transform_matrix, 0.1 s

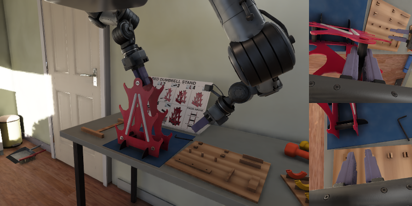R 286 -230 135, -3 67 -74, 100 4 0, 20. L 242 -7 289, 19 -39 -90, -1 -92 40, 14. Base. Camera -415 -477 400, 82 52 -24, 54 -84 4
right matrix: -0.026 0.999 -0.026 0.286 0.739 0.037 0.673 -0.230 0.674 -0.002 -0.739 0.135; gripper: 0.020
left matrix: 0.982 -0.008 0.190 0.242 0.068 -0.918 -0.391 -0.007 0.177 0.396 -0.901 0.289; gripper: 0.014
base: 0.000 0.000 0.000

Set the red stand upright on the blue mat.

right matrix: -0.026 0.999 -0.026 0.287 0.738 0.037 0.674 -0.230 0.674 -0.002 -0.739 0.135; gripper: 0.016
left matrix: 0.980 -0.012 0.198 0.243 0.070 -0.914 -0.399 -0.006 0.186 0.405 -0.895 0.287; gripper: 0.054
